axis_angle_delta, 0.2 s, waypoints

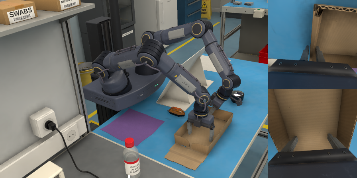R 534 -87 15, 0 0 -100, 100 4 0, 99. L 500 108 28, -41 -2 -91, 4 -100 0, 21. Base. Camera 1032 -1103 880, -59 66 -47, 77 63 -8

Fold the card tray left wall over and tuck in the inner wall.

right position: -0.2 0.0 -1.4; rotation: 0.27 0.92 0.29 0.1; gripper: 10.0
left position: -0.8 0.0 0.2; rotation: -0.04 1.00 0.01 7.5; gripper: 2.0
base: 0.0 0.0 0.0
